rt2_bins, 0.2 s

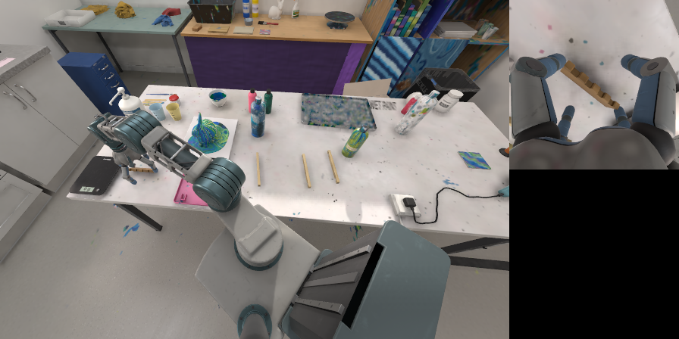R 734 85 39, 0 0 -100, 82 58 0, 127, tips 0 -73 157, 71 0 157, 0 73 157, -71 0 158. Base. Head -50 56. Camera -14 109 776, 36 -43 -83, -77 -64 0

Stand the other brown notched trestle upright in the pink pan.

0 128 128 138 128 128 128 76 128 128 128 128 128 128 128 128 128 128 128 128 128 128 128 128 128
